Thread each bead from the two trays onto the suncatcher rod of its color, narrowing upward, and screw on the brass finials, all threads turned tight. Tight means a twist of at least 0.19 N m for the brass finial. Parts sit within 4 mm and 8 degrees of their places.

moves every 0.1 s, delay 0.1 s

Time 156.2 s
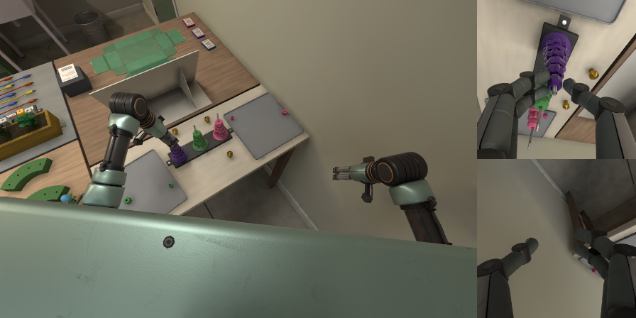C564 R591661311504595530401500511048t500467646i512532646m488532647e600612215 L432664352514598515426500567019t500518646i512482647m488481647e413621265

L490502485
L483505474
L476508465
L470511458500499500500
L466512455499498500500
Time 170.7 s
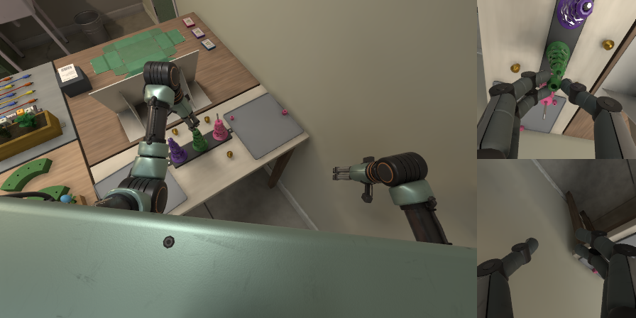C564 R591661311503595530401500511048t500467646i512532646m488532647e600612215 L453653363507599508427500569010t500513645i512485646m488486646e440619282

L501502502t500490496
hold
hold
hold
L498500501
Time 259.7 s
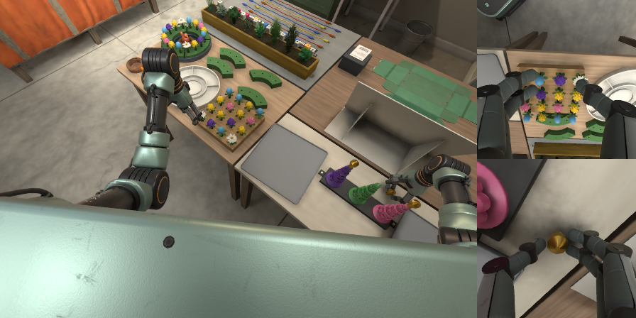C564 R653696307500600500505500600024t500479645i512522646m488518647e608606248 L454646366508599508427501568050t500534646i512467647m488467647e440616287

Rt500504500i500496501m500495500
R499496499t500499500m500500499
R499492499i500496500m500501499
R499486499501498500500i500494500
R495475502501490500500t500503499i500498499m500498499
R491465505500480500500t500508498i500496498m500494499
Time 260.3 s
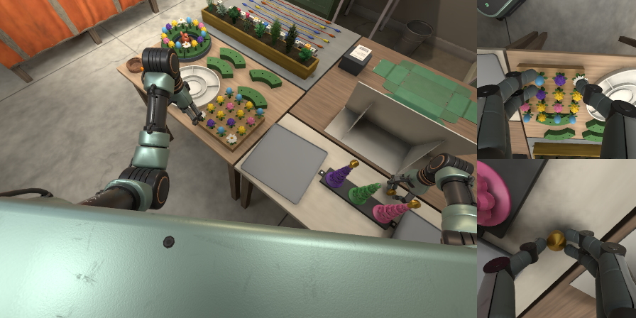C564 R653693307500600500504500600022t500478645i512517647m488518646e610605246 L454646366508599508427501568050t500534646i512467647m488467647e440616287

R488455505500467500500t500512496i500494497m500490497
R486452503500459501500t500503501i500497501m500497501
R484453500500454501500t500501502m500498502
R482457498500452500500t500500503i500499502m500499502
R481464497499453500500t500503500i500496500m500496500
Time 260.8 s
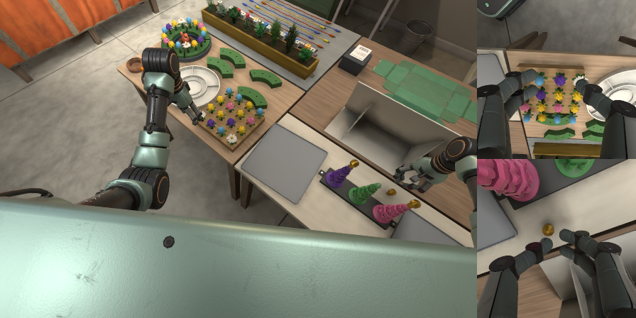C564 R647671309500600500445500583009t500486645i512512646m488512646e617599236 L454646366508599508427501568050t500534646i512467647m488467647e440616287

R480468496499454501500t500505500i500495500m500494500
R479471495500453501500t500505500i500495500m500495500
R477474494500452500500t500505500i500495500m500496500
R475479494500452500500t500503500i500499500m500499500
R474483494500453501500t500505498i500495498m500495498
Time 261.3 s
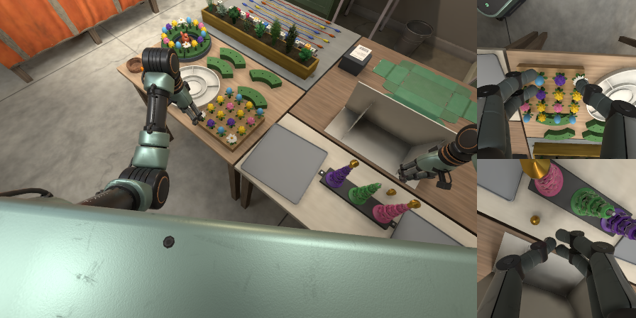C564 R636655307500600499401500511000t500492646i512506647m488506647e624590229 L454646366508599508427501568050t500534646i512467647m488467647e440616287

R473488494500455501500t500509495i500492496m500491496
R472493493500457500500t500512494i500490495m500489495
R475498494500463500500t500508496i500494497m500493497
R479501494500471501500t500501500i500499500m500499500
R484503496500480501500t500500501i500500501
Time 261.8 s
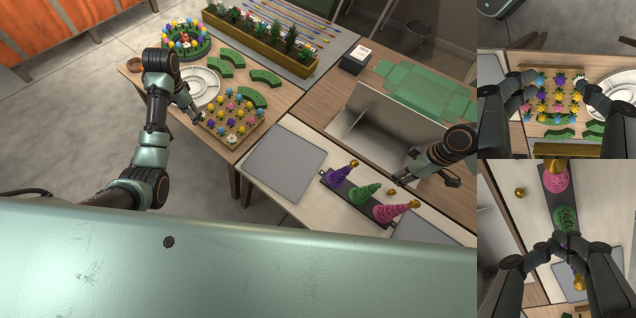C564 R622650305501600500423500436000t500496644i512503645m488502645e626587225 L454646366508599508427501568050t500534646i512467647m488467647e440616287

R489503497500487500500t500501500
R494501498500494500500
Ri500498499m500499499
R500499499500500500500
hold
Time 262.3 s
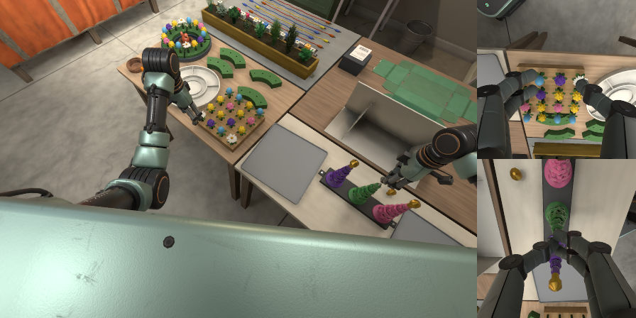C564 R617651304500600499439500421000t500494645i512504646m488503646e624590225 L454646366508599508427501568050t500534646i512467647m488467647e440616287

hold
R507500499500501500500
R518502500500503500500t500495501i500506501m500505501
R531508502500508500500t500483501i500518501m500518501
R541516503501513500500t500477501i500526501m500526501
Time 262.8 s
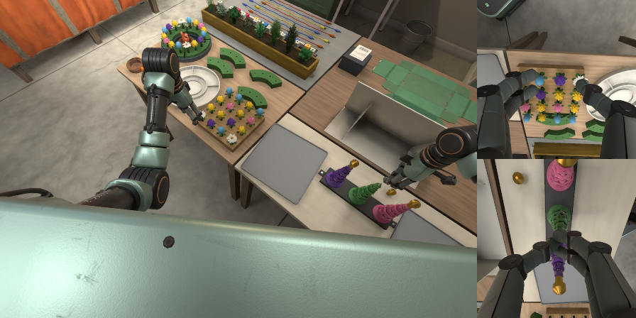C564 R622652304500600499437499422000t500494645i512504646m488504646e625589225 L454646366508599508427501568050t500534646i512467647m488467647e440616287

R544529503501517499500t500479500i500522500m500522500
R543541503500519499500
R536546503500516499500
R531548503501512499500
R524543502501508499500
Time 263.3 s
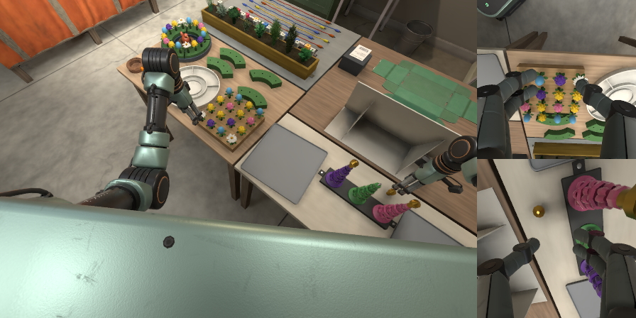C564 R644670306499600499418499443045t500469646i512530647m488530647e619597232 L454646366508599508427501568050t500534646i512467647m488467647e440616287

R518535501500505499500
R511524500
R506515500
R502506499
R499501499
